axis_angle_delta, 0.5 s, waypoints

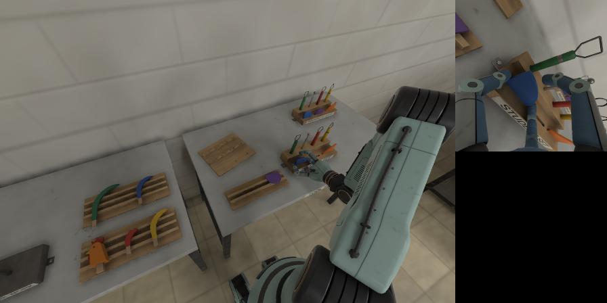R 371 -341 63, 94 0 -35, 18 -86 48, 66, tips 0 -46 147, 25 15 144, -41 26 147. Base. Camera 43 179 720, 59 -26 -76, -40 -91 0

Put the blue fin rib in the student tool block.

position: -1.8 0.5 1.5; rotation: -0.59 0.00 0.81 1.9; gripper: 8.3; thumb: 0.0 -0.5 0.0; index: 1.6 0.9 0.2; middle: -0.1 -0.2 0.0
base: 0.0 0.0 0.0
